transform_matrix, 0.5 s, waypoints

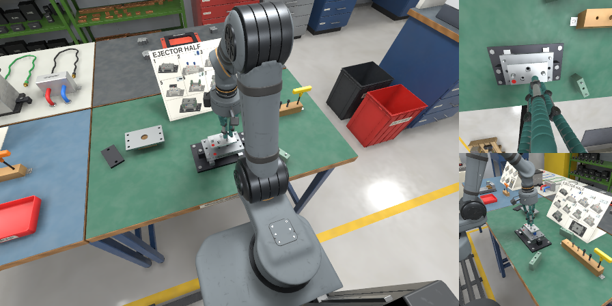R 507 -9 131, 3 -1 -100, 64 -77 2, 10. Base. Camera 8 146 748, 54 -18 -82, -31 -95 0
matrix: 0.768 0.639 0.027 0.507 0.640 -0.769 -0.008 -0.009 0.015 0.023 -1.000 0.131; gripper: 0.010
base: 0.000 0.000 0.000

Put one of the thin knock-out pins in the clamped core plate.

matrix: 0.768 0.640 0.029 0.507 0.640 -0.768 -0.008 -0.009 0.017 0.025 -1.000 0.104; gripper: 0.006
